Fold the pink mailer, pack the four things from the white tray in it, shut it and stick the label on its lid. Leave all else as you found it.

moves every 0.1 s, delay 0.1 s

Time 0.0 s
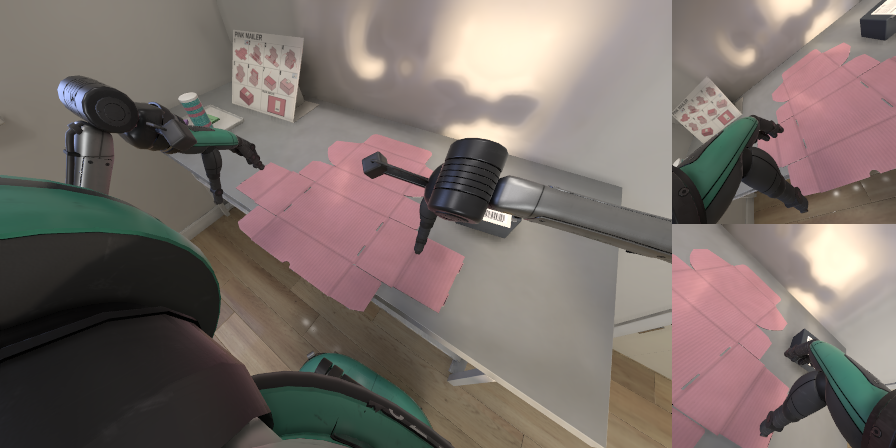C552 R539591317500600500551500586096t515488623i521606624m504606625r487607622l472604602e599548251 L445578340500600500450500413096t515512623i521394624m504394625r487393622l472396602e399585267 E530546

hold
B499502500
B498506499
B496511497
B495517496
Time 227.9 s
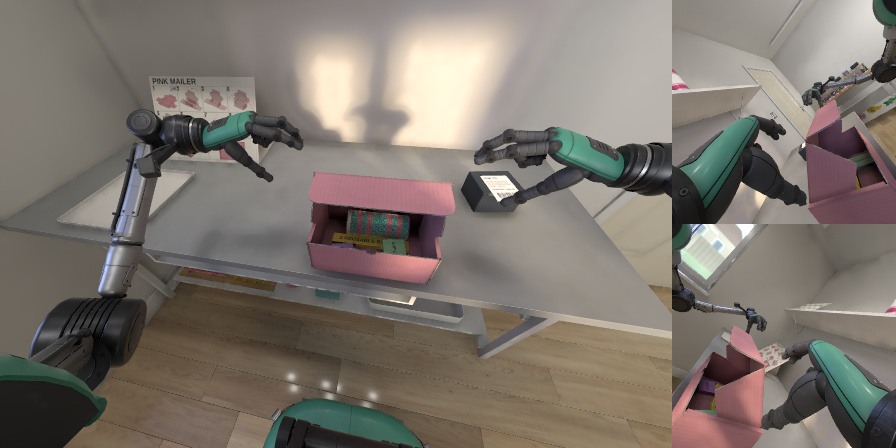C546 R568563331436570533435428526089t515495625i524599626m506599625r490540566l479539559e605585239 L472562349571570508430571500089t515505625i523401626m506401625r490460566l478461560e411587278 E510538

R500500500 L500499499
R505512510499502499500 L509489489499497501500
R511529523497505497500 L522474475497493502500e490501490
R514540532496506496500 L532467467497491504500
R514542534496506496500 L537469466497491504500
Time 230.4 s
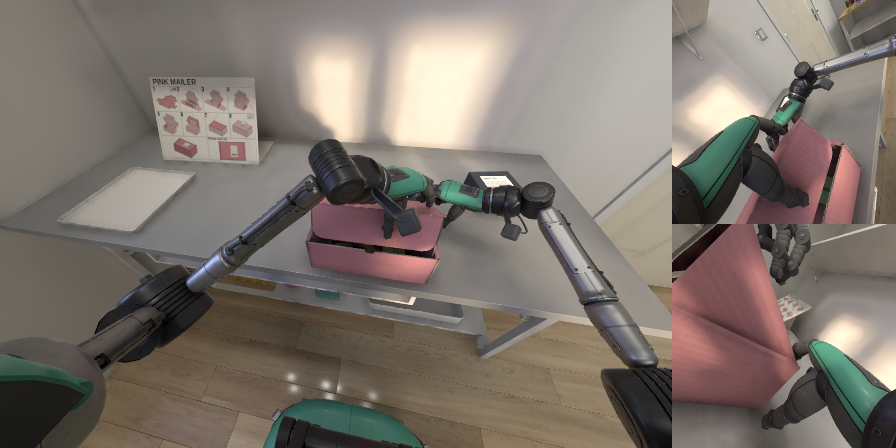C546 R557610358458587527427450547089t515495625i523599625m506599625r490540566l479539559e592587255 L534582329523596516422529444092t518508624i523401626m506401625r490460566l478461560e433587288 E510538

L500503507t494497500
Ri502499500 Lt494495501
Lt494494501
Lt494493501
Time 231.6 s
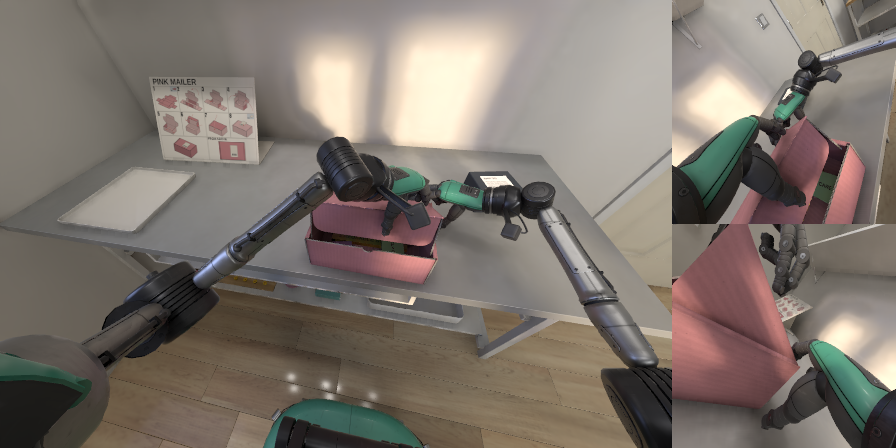C546 R558610358458587527427450547089t515495625i523599625m506599625r490540566l479539559e592587255 L533584331520597516424526440089t514506625i523401626m506401625r490460566l478461560e435586290 E510538

L499517489499493501500
Ri502500500 L502515488497488503500t498496500
L504515488496486505500i500504500
L504516490495488506500t500496500i500505501
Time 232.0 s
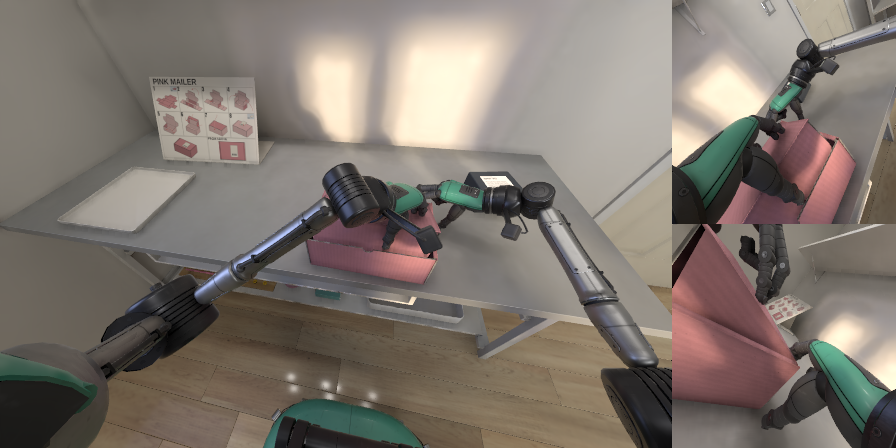C546 R558610358458587527427450547089t515495625i524599625m506599625r490540566l479539559e592587255 L533589327518597516432524431089t512503625i523398625m506400625r490460566l478461560e435590286 E510538

L502519492494493506500t501500500
L500519495494498505500t503504500i500504501
Ri502500501 L499513497t503505499
Ri501500501
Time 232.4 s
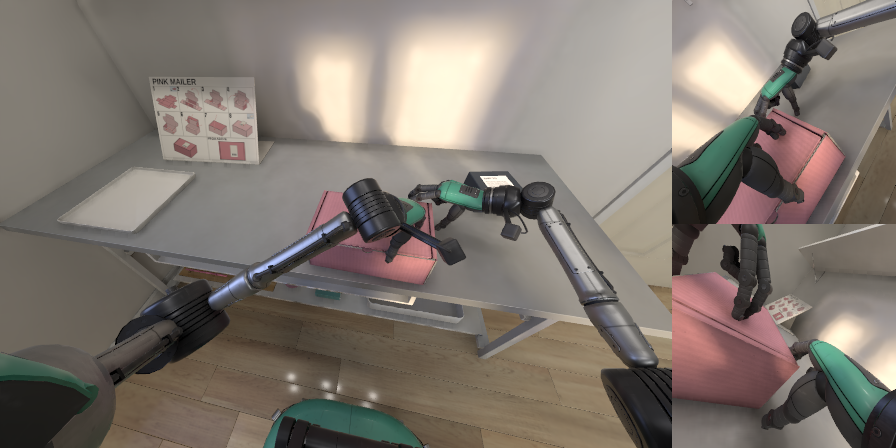C546 R557610358458587527427450547089t515495625i525599625m506599625r490540566l479539559e592587255 L533597324509599511437514423087t514504625i524403626m506399625r490460566l478461560e439592284 E510538

Li500499500m501502501
L500501499499501501500i500498500
Ri500498500 Lm501503501
Lm501504501
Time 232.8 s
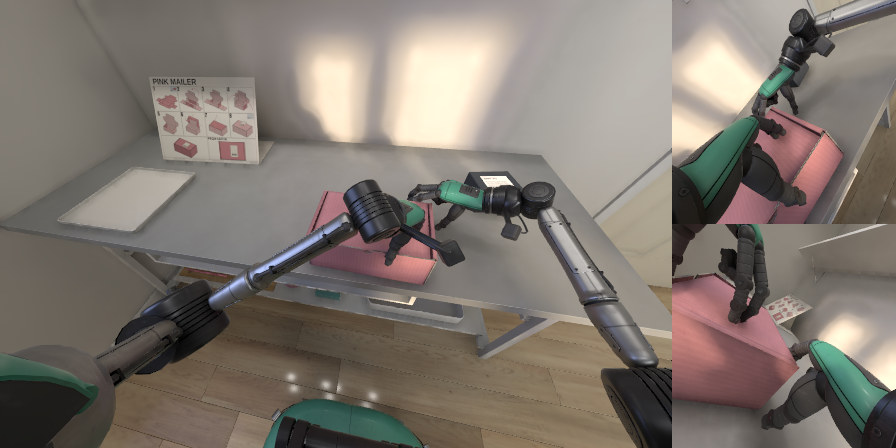C546 R558610358458587527427450547090t515495625i525600626m506599625r490540566l479539559e592587255 L533597324509599511437514424090t515505624i524401626m506399625r490460566l478461560e439592285 E510538

R503496499i500498500 L500498499
R515479500501502500500 L498486499499500500500
R528463499502504502500 L495474500498500499500m500504501
R538459491503503504500 L490472504498500499500m499500500
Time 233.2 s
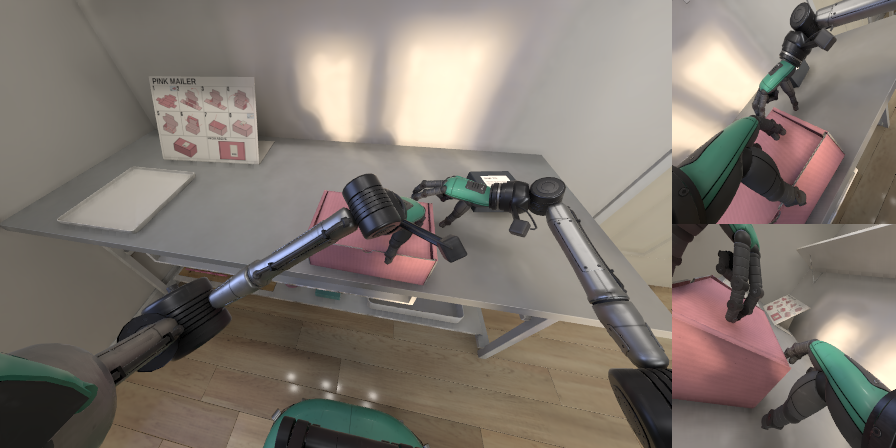C546 R561604358458586528428450548089t515495625i524598626m506599625r490540566l479539559e594586254 L532593324509599510437513423088t515505624i524401626m507402626r490460566l478461560e440591285 E510538

R541465482504502505500i499501500 L486481507497500498500m499498499
R543471475504502506500 L482490511496499498500
R541477473505503507500 L479495513495498497500
R536483480506507507500 L477497514495498497500
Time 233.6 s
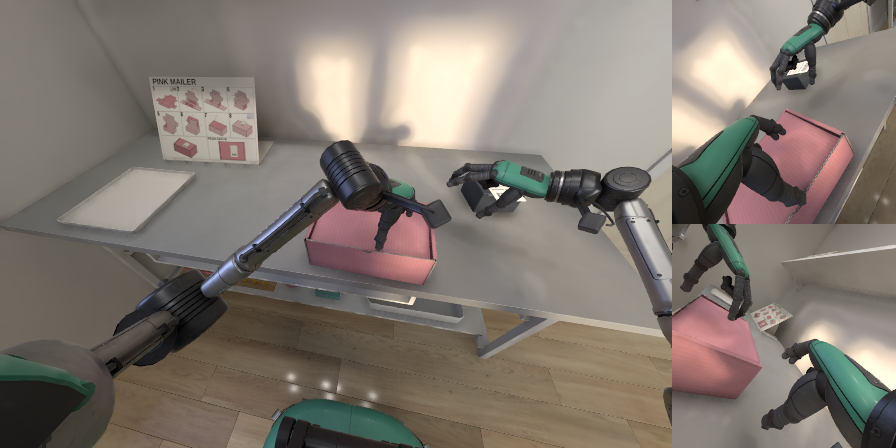C546 R578590350453581535434442548089t515495625i524599626m506599625r490540566l479539559e601584248 L526587327511599505438511422089t515505624i524401626m506401625r490460566l478461560e438589287 E510538

R528489490506513507500t500503500i500498500m500497500e507507473 L477498513496499497500
R519495504506520506500t500508500i500492500m500491500 L477498513496499497500
R512499514507525505500t500511500i500489500m500488500 L478498514496499497500
R507502521507528504500t500510500i500490500m500488500 L478497515495498497500
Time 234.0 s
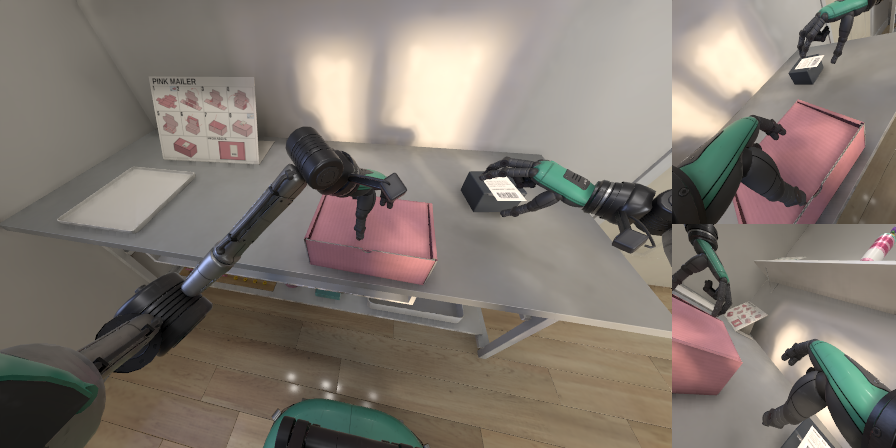C546 R589586350458572555454431556074t515502625i523592626m506591625r490540566l479539559e603589235 L516585334516599499440509420089t515505624i524401626m506401625r490460566l478461560e430589286 E510538

R507504522507530504500t500510500i500490500m500488500 L477498514495498498500
R508506520507529505500t500510500i500489500m500488500 L477498514495498498500
R512509515508527504500t500510500i500490500m500488500 L477498514496499497500
R519514507509523503500t500509500i500489500m500488500 L478498514496499497500
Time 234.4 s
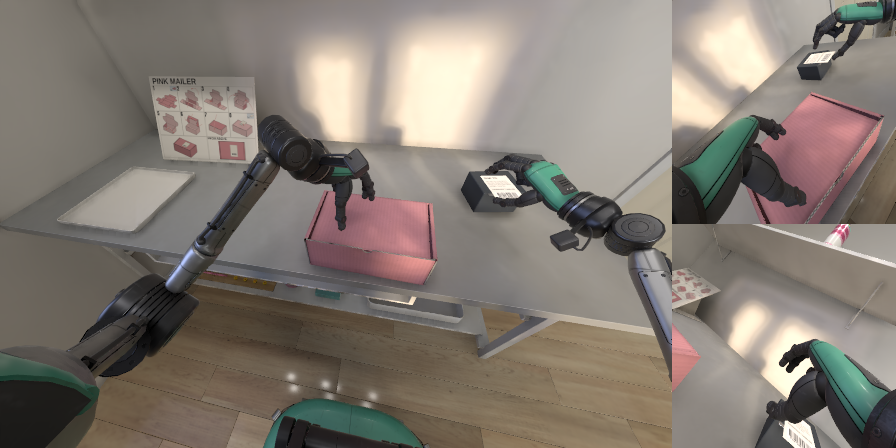C546 R593587358477565573479424561051t515513625i523580626m506578625r490540566l479539559e599594230 L508585339519598493442505419089t515505624i524401626m506401625r490460566l478461560e427588285 E510538

R527520497510519503500t500509500i500489500m500495500 L477498514496499497500
R536527488510515502500t500509500i500494500m500495500 L478498514495498497500
R540530483509512501500t500504500i500496500 L479498513495498498500
R536528485508509500500m500499500 L481498512496499498500
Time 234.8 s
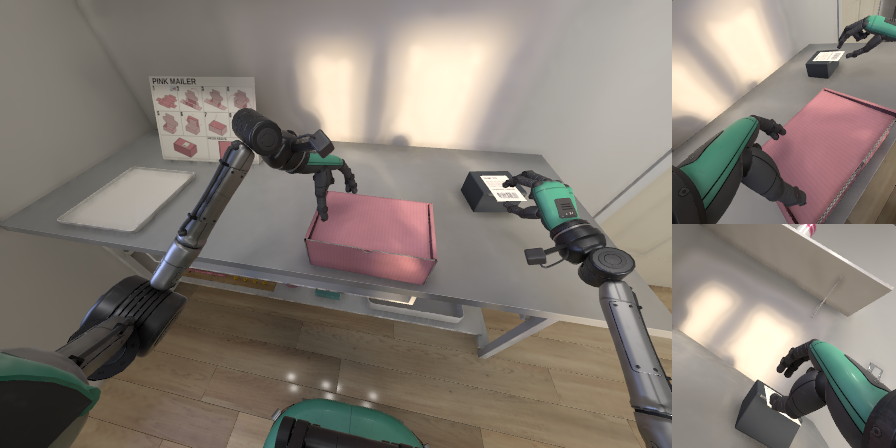C546 R607596356495554584497416553030t515524625i523569626m506569626r490540566l479539559e589601225 L499584345524596487444502417089t515505624i524401626m506401625r490460566l478461560e423587284 E510538

R527523492506506500500t500505499i500496499m500497499 L484498510497499498500
R515515502504503500500t500502500i500499500m500499500 L488499507
R505507508 L493499504
R500502507i500501500m500501500 L497499502500500500500
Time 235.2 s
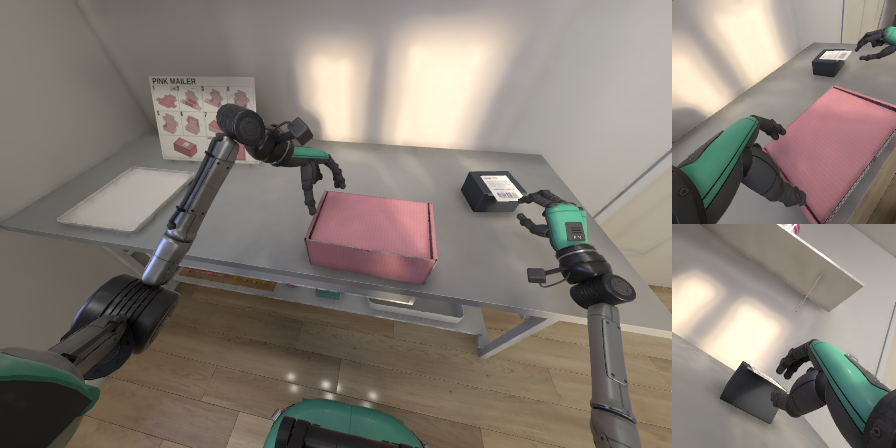C546 R616604354501547588501412547025t515527625i523567626m506566625r490540566l479539559e576606228 L493584348526595484445500416089t515505624i524401626m506401625r490460566l478461560e420586285 E510538

hold
hold
R500500501
R498501511500501499500
R497502521
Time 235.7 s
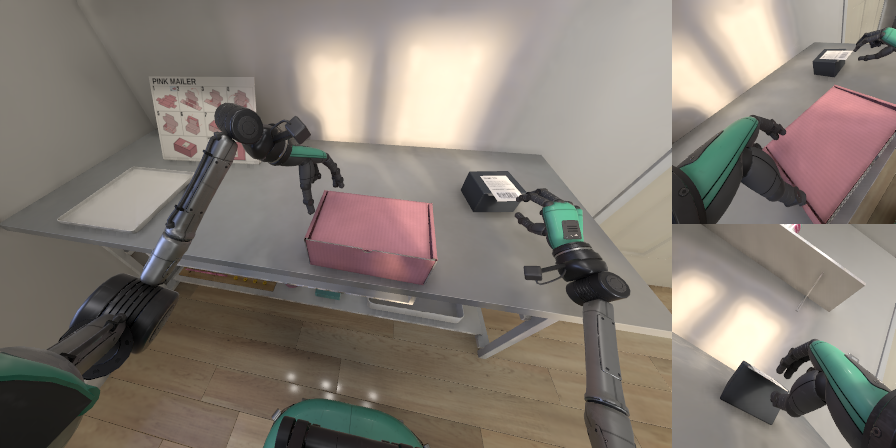C546 R616604356501547588501412547026t515526625i523567625m506567625r490540566l479539559e576606231 L492583348526595483445500416089t515505624i524401626m506401625r490460566l478461560e420586285 E510538

R497502525499501500500
R498502521
R500501512
hold
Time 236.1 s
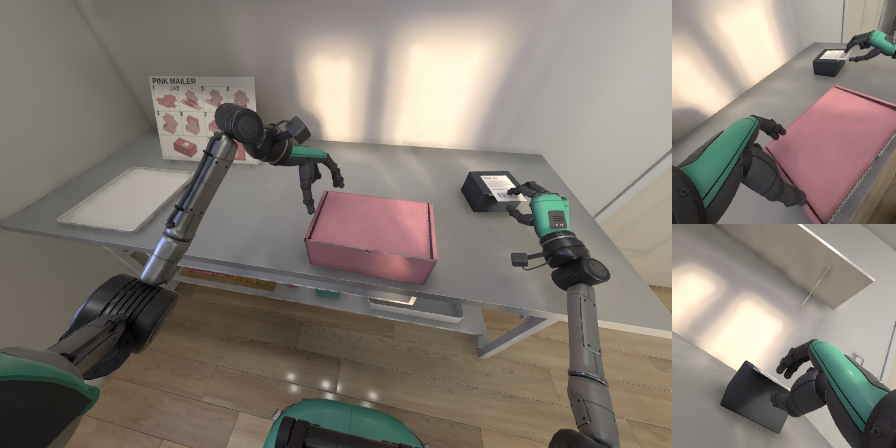C546 R616605364503547588501412547026t515526625i523567625m506567625r490540566l479539559e575604239 L492584348526595483445500416089t515505624i524401626m506401625r490460566l478461560e420586285 E510538

hold
Rt500505499i500497500m500498500
Rt500507499i500495500m500496500 L500500500
Rt500506500m500496500
